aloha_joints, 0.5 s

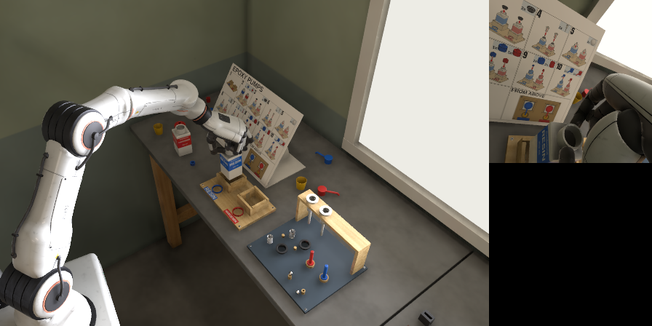R joints -36 33 85 -59 56 69, 691 332 977, 3 -1 -100, 93 -36 3, 18, tips 24 39 154, 25 91 156, 9 65 89, -14 62 79, -31 59 72. Torso joints 525. Base. Camera 241 -658 1942, 33 65 -68, 89 -46 -1
[-0.632, 0.576, 1.476, -1.038, 0.981, 1.199, 0.13, 0.024, 0.039, 0.154, 0.025, 0.091, 0.156, 0.009, 0.065, 0.089, -0.014, 0.062, 0.079, -0.031, 0.059, 0.072, 0.525, 0.000, 0.000, 0.000]

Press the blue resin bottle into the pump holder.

[-0.626, 0.608, 1.512, -1.049, 0.907, 1.272, 0.02, 0.026, 0.057, 0.147, 0.027, 0.074, 0.148, 0.009, 0.065, 0.089, -0.015, 0.062, 0.078, -0.031, 0.059, 0.072, 0.525, 0.000, 0.000, 0.000]
